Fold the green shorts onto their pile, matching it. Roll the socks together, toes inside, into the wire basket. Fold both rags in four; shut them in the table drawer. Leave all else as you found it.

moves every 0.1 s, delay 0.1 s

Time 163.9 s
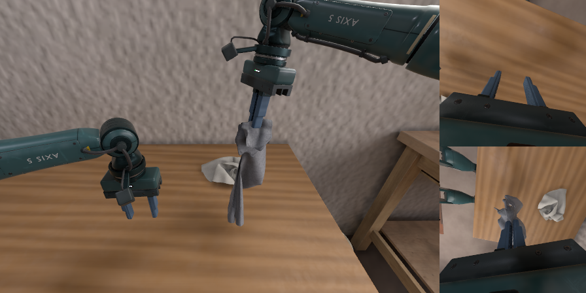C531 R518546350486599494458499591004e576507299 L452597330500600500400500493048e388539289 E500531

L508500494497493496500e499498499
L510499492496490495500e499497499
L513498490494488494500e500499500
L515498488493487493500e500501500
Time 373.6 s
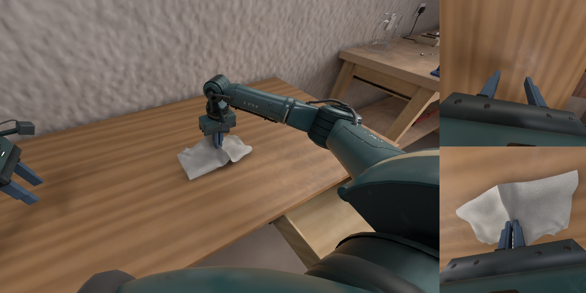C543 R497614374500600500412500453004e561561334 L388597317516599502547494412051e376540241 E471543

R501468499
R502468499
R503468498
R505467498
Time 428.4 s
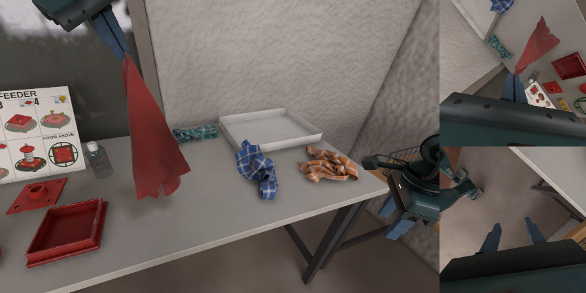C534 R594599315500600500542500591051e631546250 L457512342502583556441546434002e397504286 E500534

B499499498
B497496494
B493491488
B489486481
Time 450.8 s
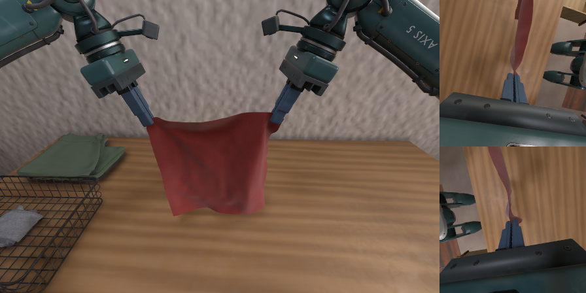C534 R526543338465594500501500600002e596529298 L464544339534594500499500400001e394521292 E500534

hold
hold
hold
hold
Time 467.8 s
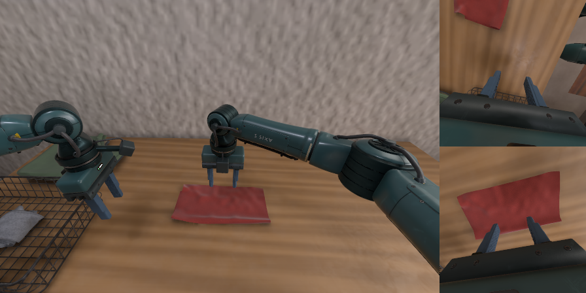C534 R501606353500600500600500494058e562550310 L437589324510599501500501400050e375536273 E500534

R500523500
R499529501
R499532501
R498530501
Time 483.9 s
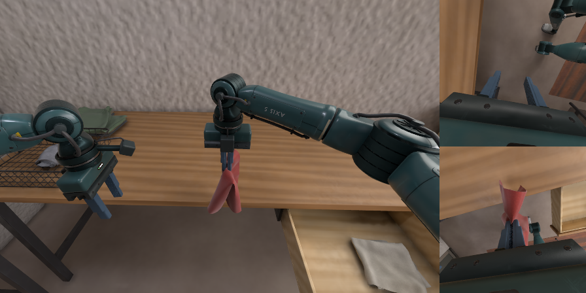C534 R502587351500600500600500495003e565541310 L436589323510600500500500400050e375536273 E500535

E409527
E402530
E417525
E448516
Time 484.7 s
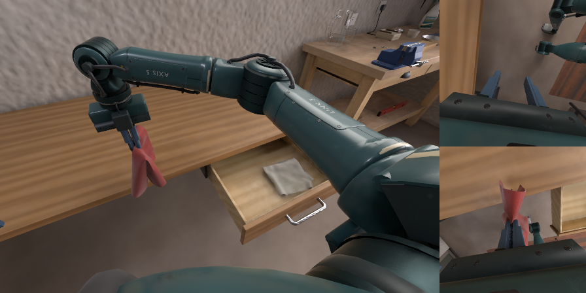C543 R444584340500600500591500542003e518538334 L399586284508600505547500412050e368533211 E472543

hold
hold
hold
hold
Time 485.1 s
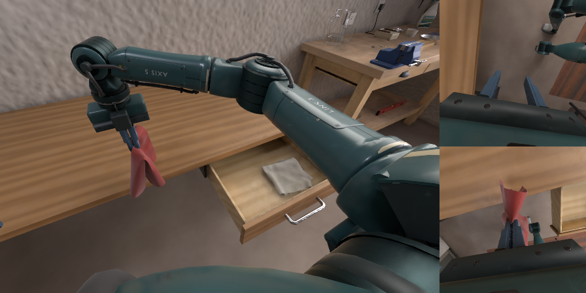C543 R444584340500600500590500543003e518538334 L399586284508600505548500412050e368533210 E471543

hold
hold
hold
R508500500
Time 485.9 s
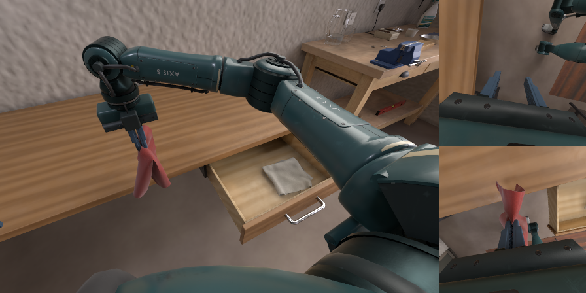C543 R450584340500600500590500543003e525539336 L399586284508600505548500412050e368533210 E471543

R540501502
R539501503
R539502503
R539503504500499500500
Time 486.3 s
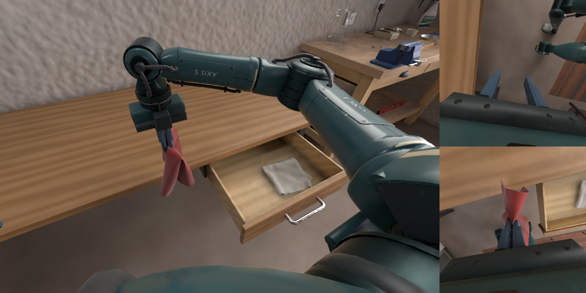C543 R466585341500600500590500543003e541540339 L399586284509600505548500412050e368533210 E471543

R539503504
R539502505
R539502506
R538505507500499499500
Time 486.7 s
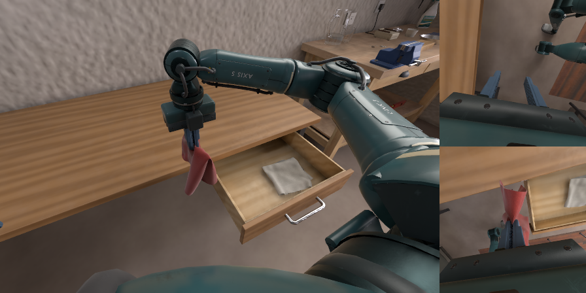C543 R483586343499600500590500544003e558541338 L399586284509600505548500412050e368533210 E471543

R538508507
R537511508
R536513508500499500500
R535515509
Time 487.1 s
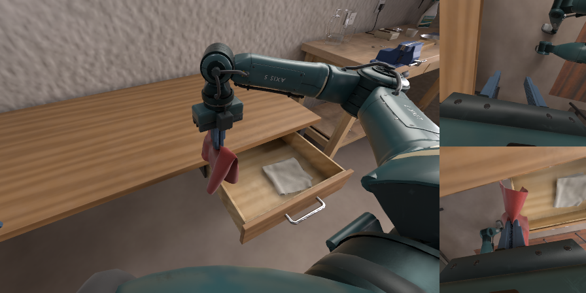C543 R499589346500600500589500545003e573542334 L399586284509600505548500412050e368533210 E471543

R534515509
R527513507
R519509505
R510505503
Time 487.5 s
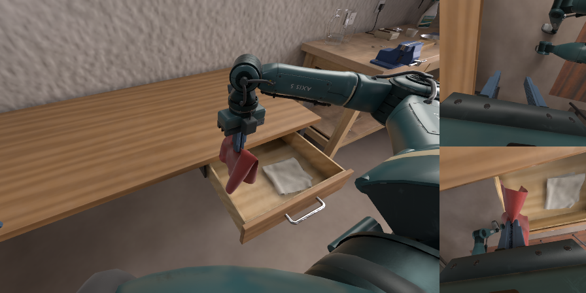C543 R513595349500600500589500546003e585544328 L399586284508600505548500412050e368533210 E471543

hold
hold
hold
hold
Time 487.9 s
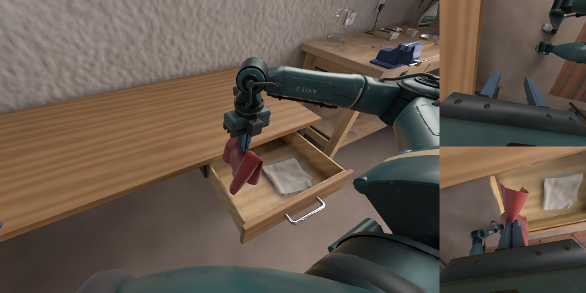C543 R515596350500600500589500546003e588544327 L399586284508600505548500412050e368533210 E471543

hold
R499500501
hold
hold
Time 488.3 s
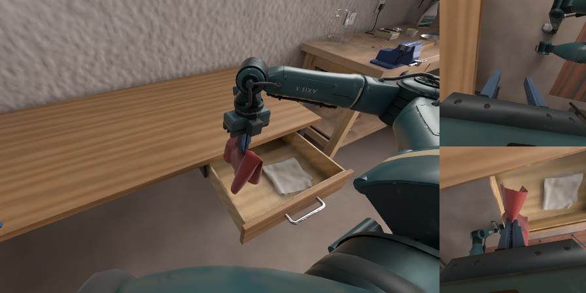C543 R515596350500600500589500546003e587544327 L399586284508600505548500412050e368533210 E471543

hold
hold
hold
hold
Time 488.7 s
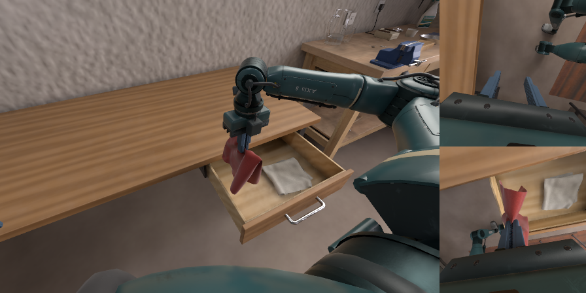C543 R515596350500600500589500546003e587544327 L399586284508600505548500412050e368533210 E471543

hold
hold
hold
hold
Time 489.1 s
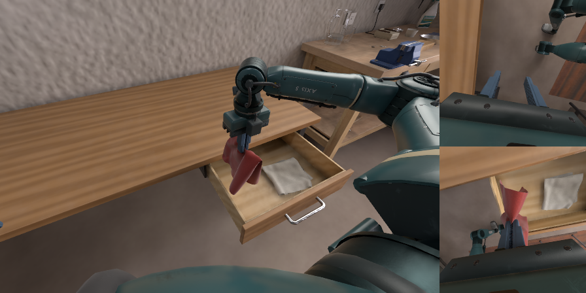C543 R515596350500600500589500546003e587544327 L399586284508600505548500412050e368533210 E471543

hold
hold
hold
hold
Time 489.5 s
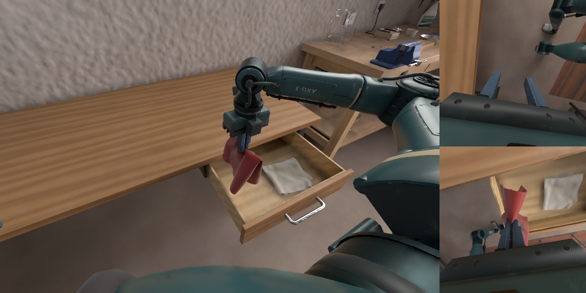C543 R515596350500600500589500546003e587544327 L399586284508600505548500412050e368533210 E471543

hold
hold
hold
hold
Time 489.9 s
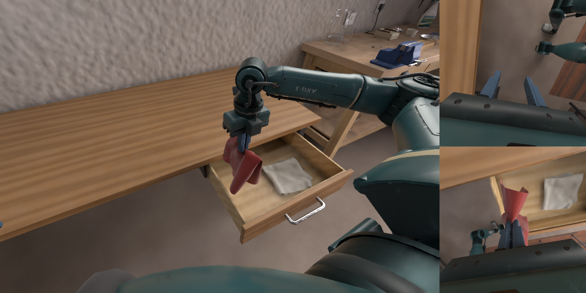C543 R515596350500600500589500546003e587544327 L399586284508600505548500412050e368533210 E471543

hold
hold
hold
R502504500
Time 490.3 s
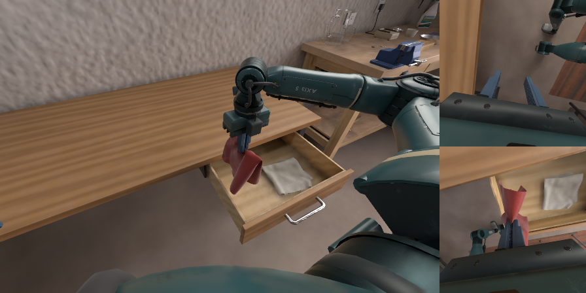C543 R515596350500600500589500546003e587544327 L399586284508600505548500412050e368533210 E471543

R504509500499499500500
R506515499
R506519498
R505521497
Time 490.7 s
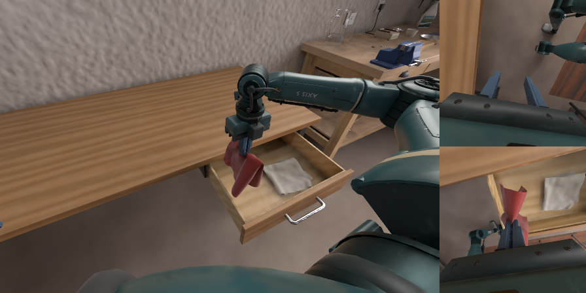C543 R517601350500600499589500547003e588545326 L399586284508600505548500412050e368533210 E471543

R504522497
R501522496499500502500
R498522495498500504500
R495521494497500505500
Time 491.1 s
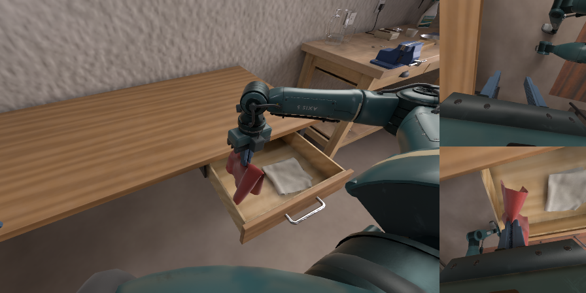C543 R518610348498600499588502547003e590547325 L399586284508600505548500412050e368533210 E471543

R492520492497500505500
R488518491497500505500e497505501
R487516492497500505500e496504502
R490516495498500505500
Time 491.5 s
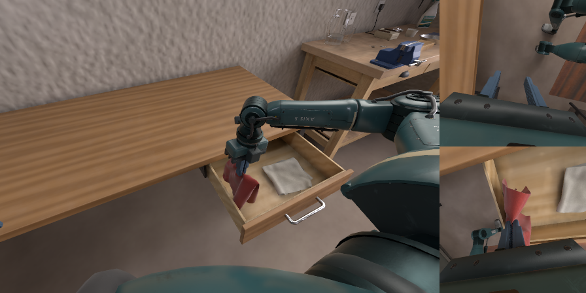C543 R514618345491599494588511546003e590550324 L399586284508600505548500412050e368533210 E471543

R496517498498500505500
R505515503498500504500
R513512507498500503500
R516510509499500503500
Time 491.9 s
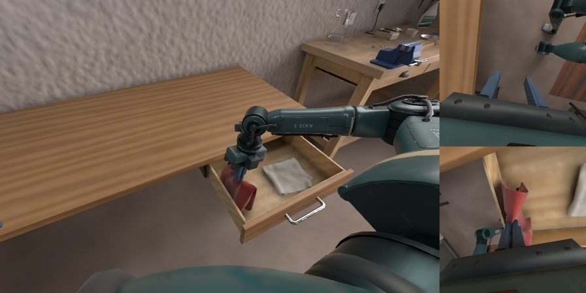C543 R514624345485598491587517546003e590552324 L399586284508600505548500412050e368533210 E471543

R517510509499500503500
R517510510499500503500
R518509510498500503500
R517509510498500503500
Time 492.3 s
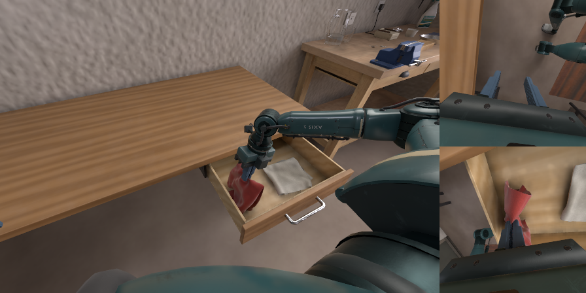C543 R521629349481598489586522545003e594552321 L399586284508600505548500412050e368533210 E471543

R517509509499500503500
R517510509499500503500
R518509509498500502500
R517509510498500503500
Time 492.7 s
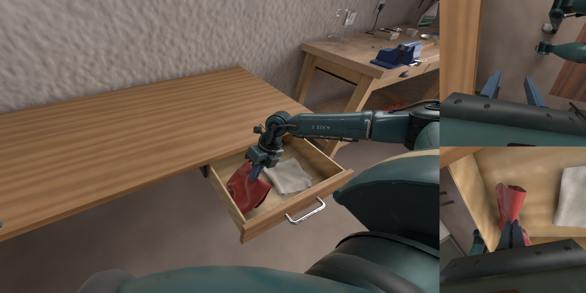C543 R528633353477596487585527545003e597551318 L399586284508600505548500412050e368533210 E471543

R516509510498500503500
R517510509499500503500
R517510509499500503500
R517510509498500504500
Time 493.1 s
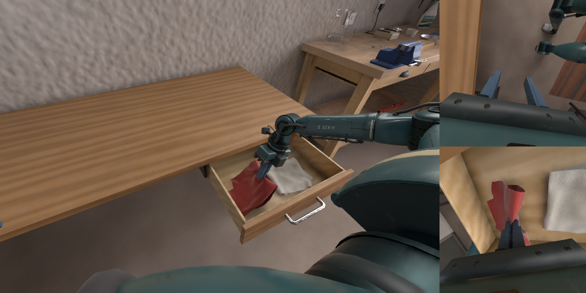C543 R536637356473595485584531544003e599552317 L399586284508600505548500412050e368533210 E471543

R516511509498500504500
R514513508498500504500
R513515508498500504500
R511517507498500504500
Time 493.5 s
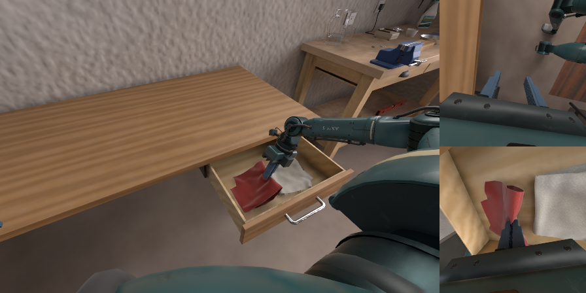C543 R542642360467593482582537543003e599554316 L399586284508600505548500412050e368533210 E471543

R509518505498500504500
R507515504498500503500
R505511503499500502500
hold
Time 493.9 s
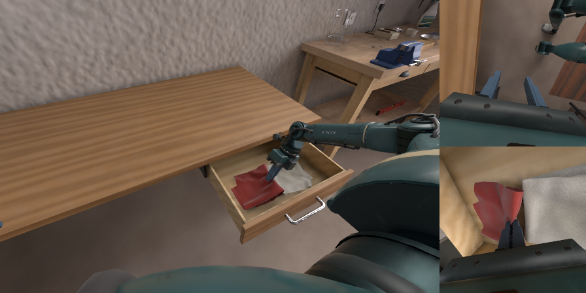C543 R546649362463590479580543542003e596558317 L399586284508600505548500412050e368533210 E471543

R500502500
hold
hold
hold
hold
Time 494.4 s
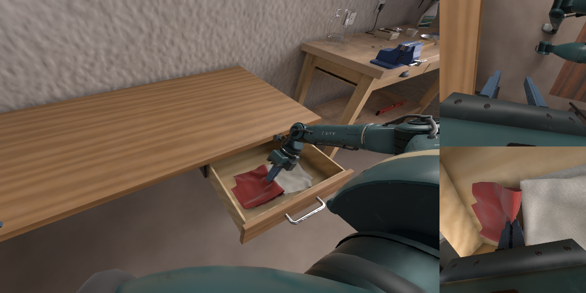C543 R546650362462590479580543542003e596559318 L399586284508600505548500412050e368533210 E471543

hold
R497493498501500499500
R492486495502500496500
R487477492504500493500
R483471491505500491500
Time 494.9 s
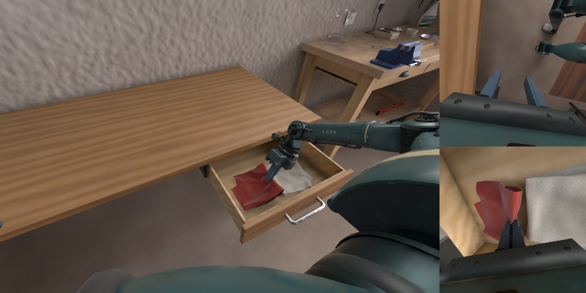C543 R544646361466592481582539543003e597557317 L399586284508600505548500412050e368533210 E471543

R482467490505500490500
R482466490505500490500
R484466490505499492500
R484465490504498493500
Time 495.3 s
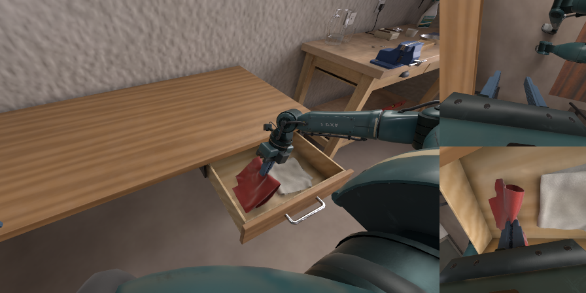C543 R536632357479597489586524545003e600551316 L399586284508600505548500412050e368533210 E471543

R485464491504498493500e498490504
R485464492504498493500e494491507
R485464492504498493500e492494508
R484464491503497493500e490494510
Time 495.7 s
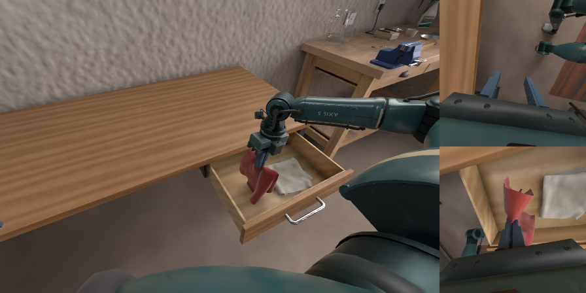C543 R530617354489599494586512549003e599547318 L399586284508600505548500412050e368533210 E471543

R484465491503493495500
R483464491502488497500
R483464491501486498500
R483464492500485499500
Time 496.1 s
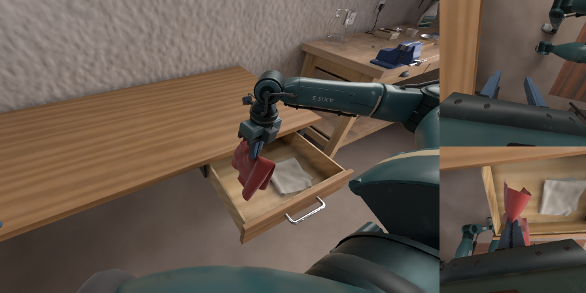C543 R523601350496600498580505560003e595544321 L399586284508600505548500412050e368533210 E471543

R482464492500484499500
R482463493501484499500
R481464494501484499500
R481466494501484499500
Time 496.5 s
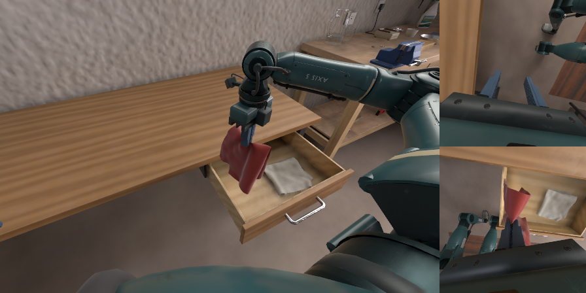C543 R515586347498600498565503576003e589541326 L399586284508600505548500412050e368533210 E471543

R480467493501484499500
R478469493501484499500
R477472493500484499500e476484511
R476475493500483499500e478477509
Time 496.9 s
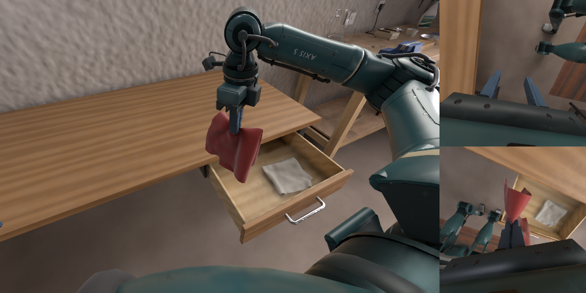C543 R506572344499600499545501589003e580537331 L399586284508600505548500412050e368533210 E471543

R474478492500483500500e478474507
R472479492500484500500e474478507
R471481493500484500500e473476505
R469481494500484500500e471478504
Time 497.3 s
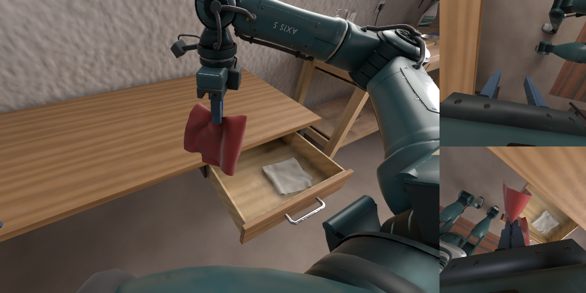C543 R495563341500600499523501597003e570528335 L399586284508600505548500412050e368533210 E471543

R467481494500484501500e469480503
R465483494500484501500e468480501
R464484495500483500500e465482500
R463485496501484500500e463486499
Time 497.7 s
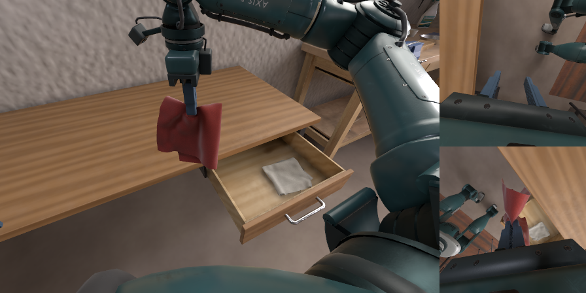C543 R481556339500600499499501600003e557519336 L399586284508600505548500412050e368533210 E471543

R462486495500484500500e462487497
R461489495500484501500e463484494
R460490496500484501500e462486492
R461492496501485501500e462492492
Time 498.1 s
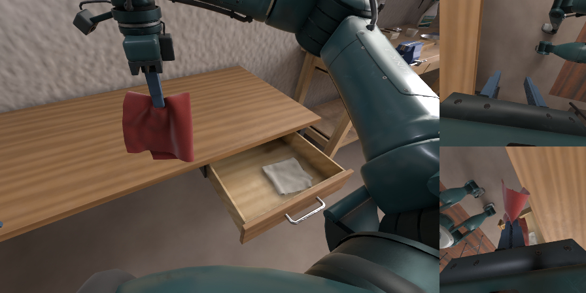C543 R465550337500600499475501597003e541512335 L399586284508600505548500412050e368533210 E471543

R468494497501488500500e468496492
R477496498500491500500
R488498499
hold
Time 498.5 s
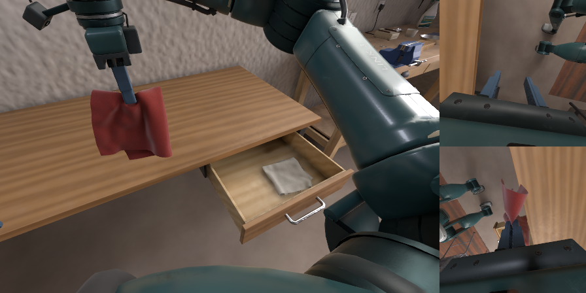C543 R453548336500600499460501592003e527510332 L399586284508600505548500412050e368533210 E471543

hold
hold
hold
hold
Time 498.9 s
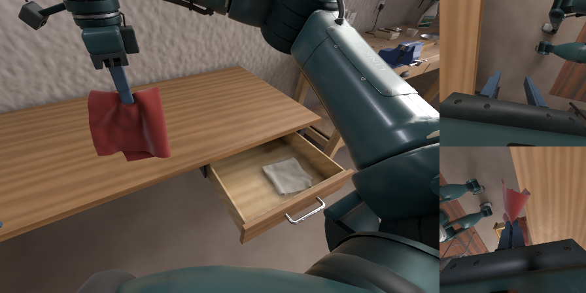C543 R453548335500600499460501592003e526510331 L399586284508600505548500412050e368533210 E471543

hold
hold
B501501499
B501504496
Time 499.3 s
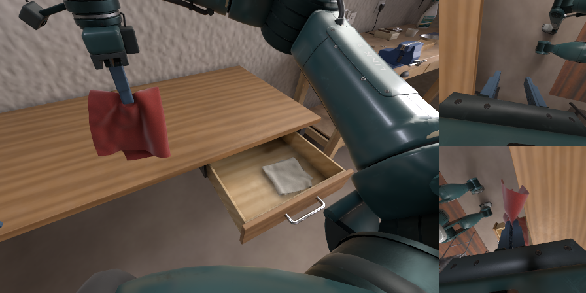C543 R453548336500600499460501592003e526510331 L399586284508600505548500412050e368533210 E471543

R499500500500499500500 B501507493
R499500500 B501510489
B502513486
B503517482
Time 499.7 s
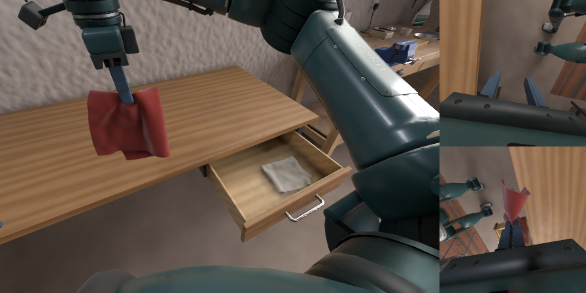C543 R452548336500600499459500591003e526510332 L399586284508600505548500412050e369533210 E471543

B504520479
B504523476
B505525473
B505527470
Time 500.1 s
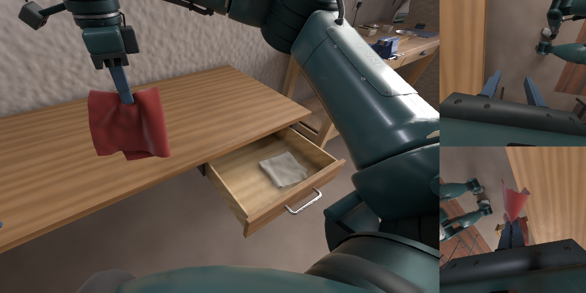C543 R452548336500600499460501591003e526510332 L399586284508600505548500412050e370533209 E471543

B506529468
B506532466
B507534464
B507536462
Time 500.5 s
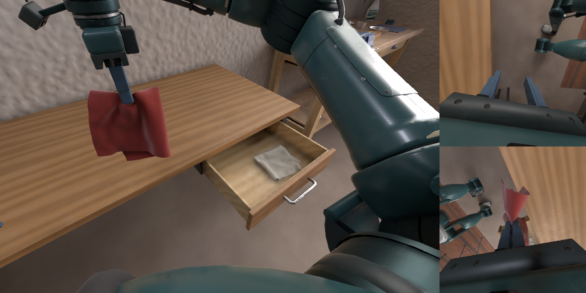C543 R452548336500600499460501591003e526510332 L399586284508600505548500412050e370533209 E471543

B507537460
B507538458
B508539458
B508540457
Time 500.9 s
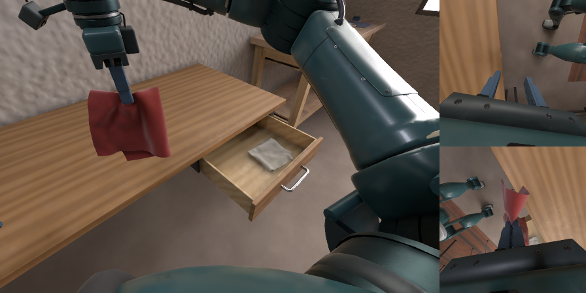C543 R452548336500600499459500591003e526510333 L399586284508600505548500412050e370533209 E471543

B508540457
B508540456
B508541456
B508540457
